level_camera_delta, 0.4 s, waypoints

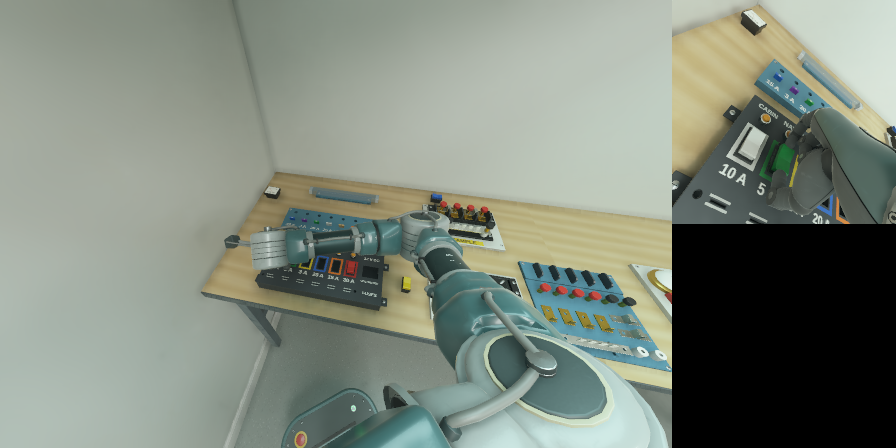R -128 564 363, -1 100 1, 20 -1 98, 18, tips 17 23 107, 17 68 108, 7 45 63, -10 43 56, -22 42 51. Base. Camera 608, 0 75 66, 100 0 0

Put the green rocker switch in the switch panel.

R500502500500500500505t500496500i500503500m500500500r500499500l501499500 B500500500
